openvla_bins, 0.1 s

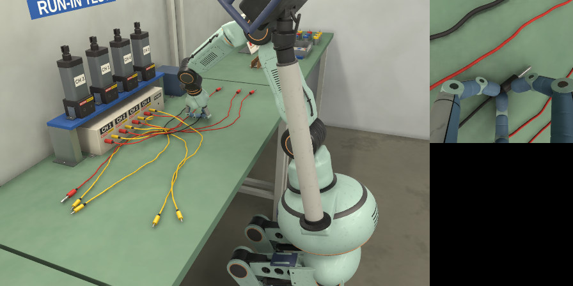R -53 -111 1521, 16 59 79, 97 -26 -1, 14, tips 0 -11 131, 21 12 130, -7 5 132. Base. Camera 631, -3 -88 -48

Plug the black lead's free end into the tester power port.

128 124 126 128 128 128 0 128 128 128 128 128 128 128 128 128 128 128 128
